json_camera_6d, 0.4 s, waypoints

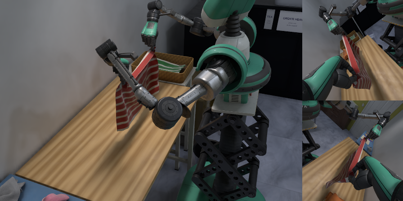R 10 -273 1593, 3 84 54, -28 53 -80, 0, tips 16 40 122, 17 55 123, 7 45 63, -10 43 56, -22 42 51. L -117 -82 1309, 2 83 55, -28 53 -80, 0, tips 16 -41 123, 17 -55 124, 6 -45 63, -10 -43 56, -22 -42 51. Base. Camera 978, -3 -84 -55
{"right": {"position": [0.010, -0.273, 1.593], "rotation": [0.960, 0.131, -0.248, -0.280, 0.529, -0.801], "gripper": 0.000, "thumb": [0.016, 0.040, 0.122], "index": [0.017, 0.055, 0.123], "middle": [0.007, 0.045, 0.063], "ring": [-0.010, 0.043, 0.056], "little": [-0.022, 0.042, 0.051]}, "left": {"position": [-0.117, -0.082, 1.309], "rotation": [0.959, 0.137, -0.249, -0.283, 0.534, -0.797], "gripper": 0.000, "thumb": [0.016, -0.041, 0.123], "index": [0.017, -0.055, 0.124], "middle": [0.006, -0.045, 0.063], "ring": [-0.010, -0.043, 0.056], "little": [-0.022, -0.042, 0.051]}, "base": [0.000, 0.000, 0.000]}

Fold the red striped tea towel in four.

{"right": {"position": [0.013, -0.270, 1.589], "rotation": [0.960, 0.132, -0.248, -0.280, 0.529, -0.801], "gripper": 0.000, "thumb": [0.020, 0.069, 0.108], "index": [0.022, 0.027, 0.108], "middle": [0.007, 0.045, 0.063], "ring": [-0.010, 0.042, 0.056], "little": [-0.021, 0.042, 0.051]}, "left": {"position": [-0.114, -0.079, 1.305], "rotation": [0.959, 0.137, -0.249, -0.283, 0.533, -0.797], "gripper": 0.000, "thumb": [0.020, -0.071, 0.107], "index": [0.022, -0.025, 0.107], "middle": [0.006, -0.045, 0.063], "ring": [-0.011, -0.042, 0.056], "little": [-0.021, -0.041, 0.051]}, "base": [0.000, 0.000, 0.000]}
